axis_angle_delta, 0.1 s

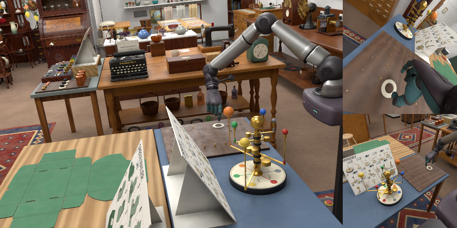R 520 -184 69, 0 1 -100, 5 100 1, 41, tips 15 8 117, 15 85 118, 6 44 74, -10 40 66, -21 39 60. Base. Camera 773 1422 736, -1 -93 -36, -99 5 -9

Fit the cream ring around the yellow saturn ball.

position: -0.1 -1.4 -1.8; rotation: -0.16 0.02 0.99 2.4; gripper: 4.1; thumb: -0.1 0.0 0.0; index: 0.0 0.0 0.0; middle: 0.0 0.0 0.0; ring: 0.0 0.0 0.0; little: 0.0 0.0 0.0
base: 0.0 0.0 0.0
